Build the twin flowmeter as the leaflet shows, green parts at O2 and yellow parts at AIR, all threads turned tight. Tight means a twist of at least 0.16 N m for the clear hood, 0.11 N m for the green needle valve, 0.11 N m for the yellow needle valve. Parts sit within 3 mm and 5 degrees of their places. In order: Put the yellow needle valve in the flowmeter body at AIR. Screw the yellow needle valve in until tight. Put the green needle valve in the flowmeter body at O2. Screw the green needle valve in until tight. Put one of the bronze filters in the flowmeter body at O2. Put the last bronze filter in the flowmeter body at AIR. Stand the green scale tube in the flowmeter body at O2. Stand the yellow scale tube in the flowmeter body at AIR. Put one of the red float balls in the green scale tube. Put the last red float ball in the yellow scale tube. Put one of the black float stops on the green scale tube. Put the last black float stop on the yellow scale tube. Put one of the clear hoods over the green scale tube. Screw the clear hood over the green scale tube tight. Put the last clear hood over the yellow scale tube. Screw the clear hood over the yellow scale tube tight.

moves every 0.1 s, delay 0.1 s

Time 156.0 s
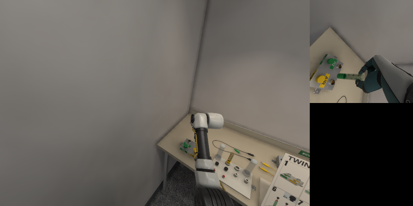C529 R565631392540587529441500581006t516532624i517560625m507545563r490542556l478541551e541612289

R489525530501494500500
R494519520501496500500
R497511510
R500505503
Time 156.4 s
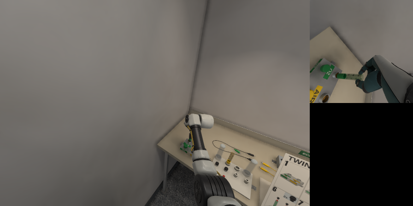C529 R562639402538587532436500577006t516532624i517560625m507545563r490542556l478541551e541605294

Rt503516495r500501500
hold
hold
hold
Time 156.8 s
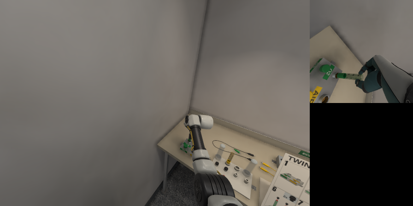C529 R562640402538587532436500577006t517532624i517560625m507545563r490543556l478541551e542605294

R499499500
R500500501
R500500501
R500501501
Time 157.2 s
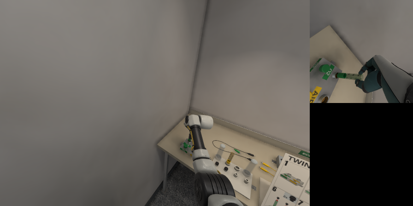C529 R562641403538587532436500577006t517532624i517560625m507545563r490543556l478541551e542605294

R499501500
R499503499
R498504499
R498504499
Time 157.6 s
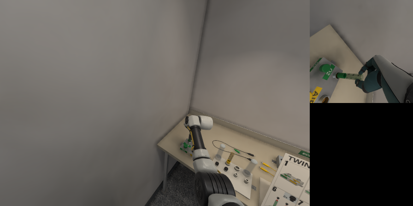C529 R562643403538587532436500577006t517532624i517560625m507545563r490543556l478541551e542604294

R499503498
R499504498
R499504498501500499500
R498504498502500499500
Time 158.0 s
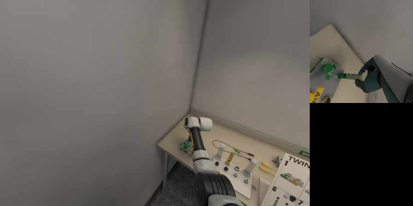C529 R562645403538587532436500577006t517532624i517560625m507545563r490543556l478541551e542605294

R498504498
R498503498
hold
hold
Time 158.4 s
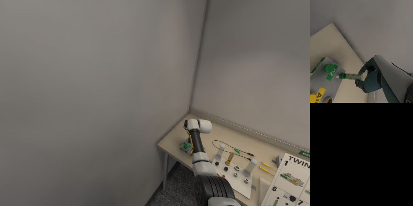C529 R562647403539586534436499577006t517532624i517560625m507545563r490543556l478541551e542607293

R499499499
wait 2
Rt501512496i501488496
Rt500504499i500496499
Rt500499500i500501500
Rt500497500i500503500
Rt500495500i500505500
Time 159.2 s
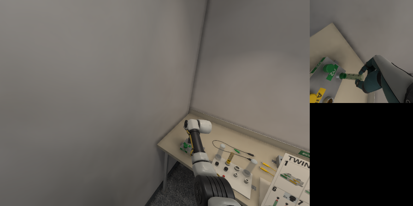C529 R562647403539586533436499577008t516530624i516562626m507545563r490543556l478541551e542607293

Rt500491500i500510500m500498503r500498503l500499501
Rt499494500i499508500m500499506r500497504l501498505
Rr500498506l500499504
Ri499501500m500500506l500499503
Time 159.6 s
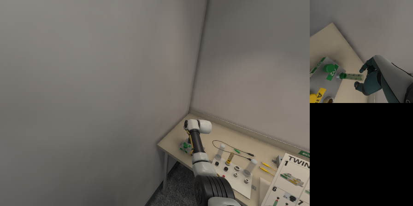C529 R562647403539586533436499577020t516523624i516571625m507544567r490540559l478540554e542607293

Rm500500506l500500502
Rr500500502
Rr500500502l501500502
R499497499r500500502
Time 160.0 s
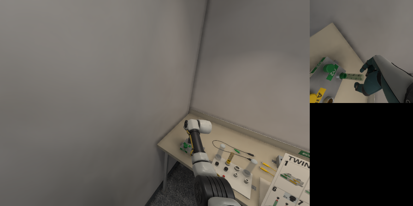C529 R562647403539586533436499577021t515522624i515572626m507544574r490540564l478540557e542607293

R499492499r500500502l500500502
R500486498501499500500r500500502l500500502
R504476494
R512470487500498500500
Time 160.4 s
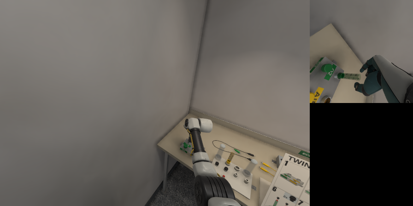C529 R563642402538586535435498576021t515522624i515572626m507544574r490540566l478539559e542607292

R523468479499497500500
R531471471499496500500
R537476466499496500500
R540484464499495500500
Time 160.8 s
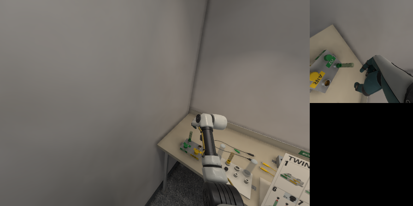C529 R575630391536586536431499573021t515522624i515572626m507544574r490540566l478539560e551613288

R542491463499495500500
R542496463499495500500
R541501464499495500500
R540507465499495500500
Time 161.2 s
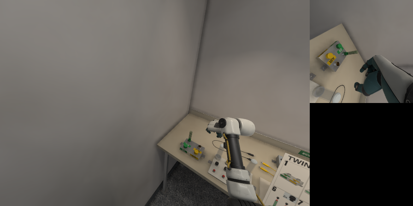C529 R593629376534586538426499567021t515522624i515572626m507544574r490540566l478539560e569618277

R540514466499495500500
R538519468500496500500
R532523474500497500500
R523524482500497500500
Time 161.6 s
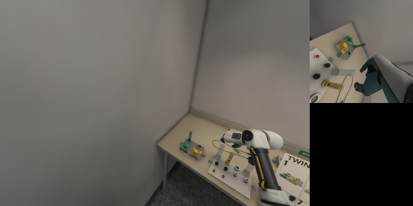C529 R608637363532586539422500563021t515522624i515572626m507544574r490540566l478539560e585619262

R514520491
R506513496
R501505499
R499501499
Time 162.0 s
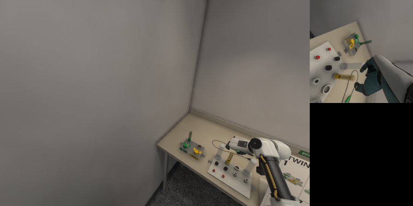C529 R612644361531586540421500561021t515522624i515572626m507544574r490540566l478539560e587619258

hold
hold
R499503500
R500508501499500500500
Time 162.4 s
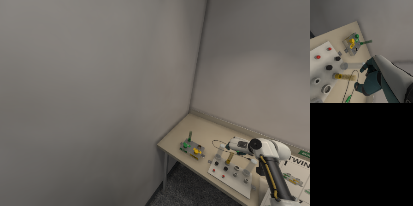C529 R613645361531586540421500562021t515522624i515572626m507544574r490540566l478539560e587619258

R500512501
R500513502
R500512501
R500508500
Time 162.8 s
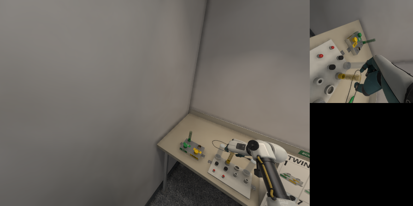C529 R613651362531587539421500562021t515522624i515572626m507544574r490540566l478539560e586620260

hold
hold
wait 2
Rt500504500i500494500
hold
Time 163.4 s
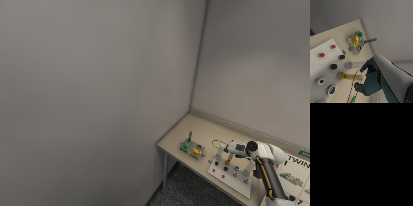C529 R613652362531587539421500562020t515522624i515572626m507544574r490540566l478539560e585620260

Rt500504500i500494500
Rt499504500i500494500
Ri500494500
Rt500504500i501494500
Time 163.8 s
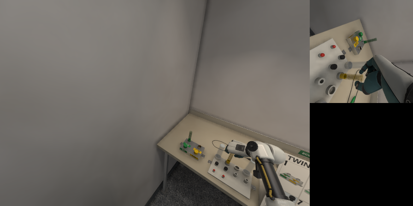C529 R613652362531587539421500562011t515528624i515564626m507544574r490540566l478539560e585620260

Rt500504500i501494500
Rt500501500i500497499
Rt501507498i501492497m499500499r500500499l501500499
Rt501513496i502486495m500500497r500500497l501500497
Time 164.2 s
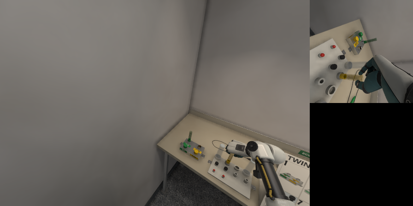C529 R613652362531587539421500562008t515528625i516560626m507544574r490540566l478539560e585620260

Rt502518494i503484494
Rm500500497r500500497
Rt502517495i503484494m500500497r500500497l501500498
Rm500500497l501500498
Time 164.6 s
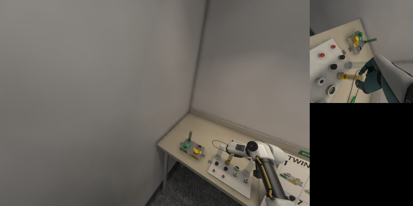C529 R613652362531587539421500562006t515531624i516559625m506544570r490540563l479539557e585620260

Ri502483494m500500497r500500497l500500498
Rm500500497r500500497l500500498
hold
R499493500m500500497r500501497l500501498
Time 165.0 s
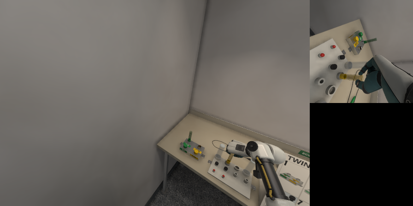C529 R613652362531587539421500562006t515530624i516558626m507544567r490540559l479540554e585620260

R498487499
R495481498
R489478496m500501498r500501499l500501499
R476478494
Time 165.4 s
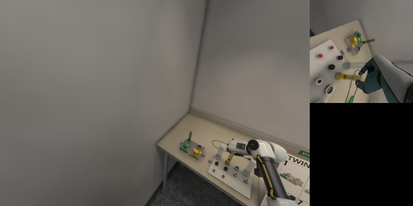C529 R612647362531587539421500562006t515530624i516558626m507544564r490541557l478541552e586619259

R463480494500501500500
R452484499500502500500r499501499l500501499
R448486507500502500500
R450489518500502500500
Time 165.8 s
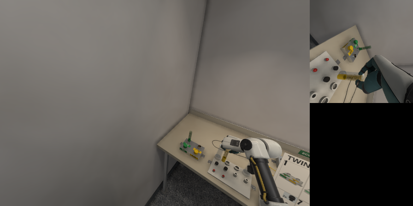C529 R596640361532587539422500563007t515530624i516558626m507545563r490542556l478542551e575625261

R456491529500502500500
R465495539500502500500
R473498545500502500500
R483500543
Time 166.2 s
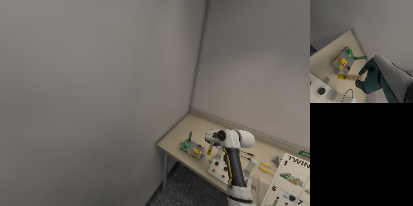C529 R580637375532587538424500565007t515530624i516558626m507545563r489542556l478542551e558622277

R491502537501501500500
R497504525501501500500
R499504513
R500502504
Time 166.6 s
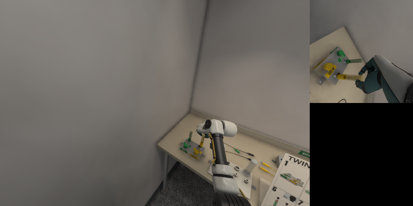C529 R577639388533587537425500566007t515530624i516558626m507545563r489542556l478542551e555615285

hold
hold
R499499499
hold
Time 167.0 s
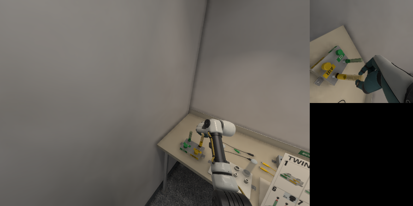C529 R577640389533587537425500566007t515530624i516558626m507545563r489542556l478542551e555615285

R498500500
R497501501
R497502500
R498503500
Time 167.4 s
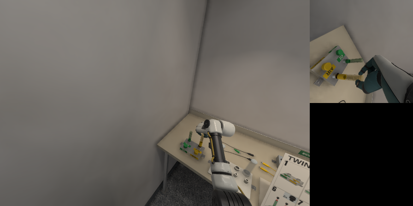C529 R576641390533587537425500566007t515530624i516558626m507545563r489542556l478542551e554615285

R498504499
R499504499
R499504499
R500504499
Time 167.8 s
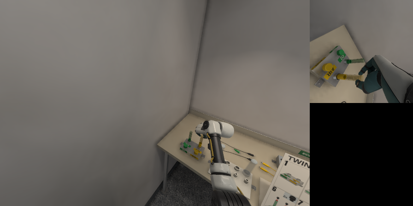C529 R576643390533587537425500566007t515530624i516558626m507545563r489542556l478542551e554615285

R499504499
R500503499500500501500
R499503499
R500503499
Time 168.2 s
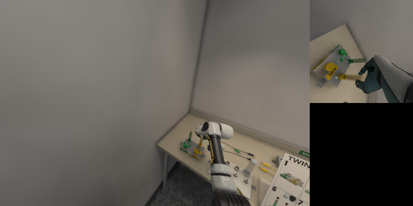C529 R577646390532587537425499566007t515530624i516558626m507545563r489542556l478542551e555615284

R499502499
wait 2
Rt501513496i502488495r500501500
Rt501504499i501496499
Rt500499500i500501500r500499500
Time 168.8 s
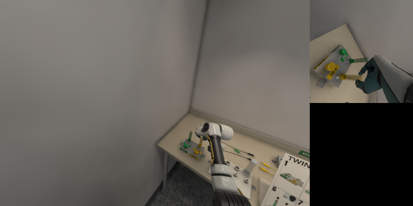C529 R577647390532587537425499566007t515530624i516559625m507545563r490543556l478542551e555615284

Rt500497500i500503500r500499500
Rt500495500i499505500
Rt500494500i499509499m500498503r500499504l501498503
Rt500497500i499507500m500499503l501497505
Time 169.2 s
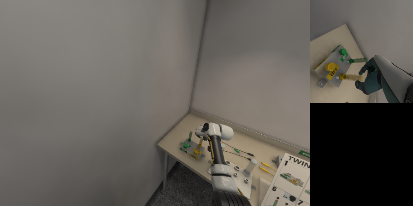C529 R577647390532587537425499566013t515526624i515563626m507545563r490542556l478542551e555615284

Rt500501500i500504500m500499507r500499507l501498506
Rm500500504
Rr500500504l500500504
Rm500500502l500500502
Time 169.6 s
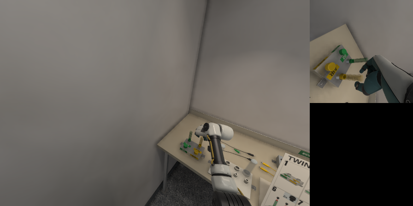C529 R577647390532587537425499566016t515525624i515569626m507544569r490540563l479539557e555615284

R499493499r500500502l500500502
R499487496m500500502
R501483487500501500500m499500502
R504483475m499500502
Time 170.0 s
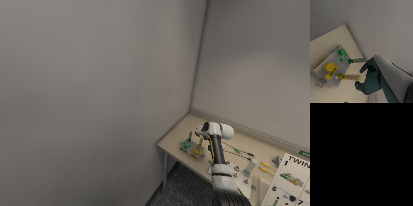C529 R577644389532587537425499566015t515526624i515569626m507543571r490540566l478539559e555617283

R507491461499502500500m500500502
R509501451499502500500m500500502
R509514448499502501500
R510523450499502501500
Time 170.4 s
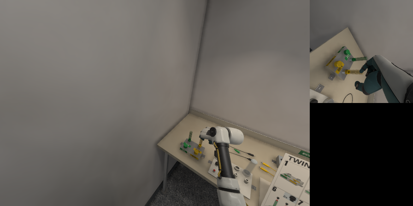C529 R580642372533587536427499568015t515526624i515569626m506543573r490540566l478539560e560628268

R509531455499503500500
R508535460499503500500
R506536469
R505534478499501500500
